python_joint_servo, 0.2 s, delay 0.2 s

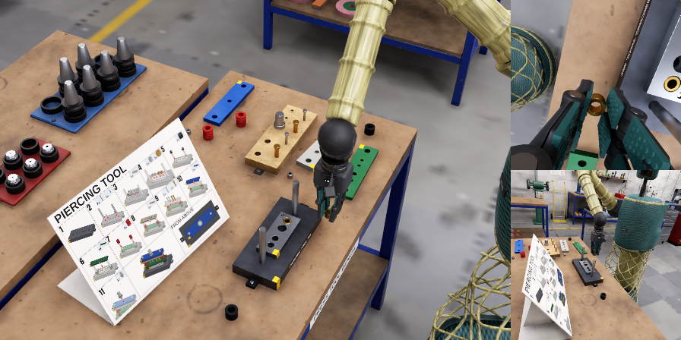R joints 131 15 46 117 -60 -50 8, 600 28 97, 0 0 -100, 92 -38 0, 18. Torso joints 619. Base. Camera 651 1275 1387, 8 -73 -68, -99 -10 0
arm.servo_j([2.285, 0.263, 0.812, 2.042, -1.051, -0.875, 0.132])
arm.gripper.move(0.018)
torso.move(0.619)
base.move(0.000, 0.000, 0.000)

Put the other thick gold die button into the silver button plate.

arm.servo_j([2.290, 0.270, 0.888, 1.853, -0.927, -1.050, -0.025])
arm.gripper.move(0.000)
torso.move(0.618)
